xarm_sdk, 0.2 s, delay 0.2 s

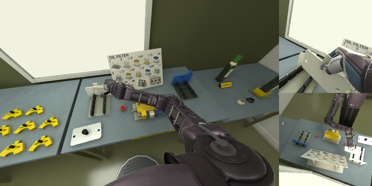R 587 38 157, 39 42 -82, 91 -5 40, 0, tips 15 35 104, 17 46 105, 3 42 105, -10 40 101, -23 41 91. Base. Head -20 50. Camera 124 -28 600, 60 -22 -77, -34 -94 0
arm.set_servo_cartesian([586.6, 37.7, 157.3, 153.7, -23.9, 98.4])
arm.set_gripper_position(0)
arm.move_thumb(15.3, 35.0, 103.7)
arm.move_index(17.3, 46.0, 105.3)
arm.move_middle(2.9, 42.4, 104.5)
arm.move_ring(-10.1, 39.9, 101.3)
arm.move_little(-22.9, 40.8, 91.3)
base.move(0.0, 0.0, 0.0)
head.move(-20.1, 50.0)

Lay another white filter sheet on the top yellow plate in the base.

arm.set_servo_cartesian([534.5, -28.2, 168.8, 134.7, -17.4, 106.6])
arm.move_thumb(17.3, 71.0, 79.7)
arm.move_index(15.3, 22.0, 92.3)
arm.move_middle(4.4, 31.4, 97.9)
arm.move_ring(-9.8, 38.3, 100.4)
arm.move_little(-22.9, 39.7, 91.3)
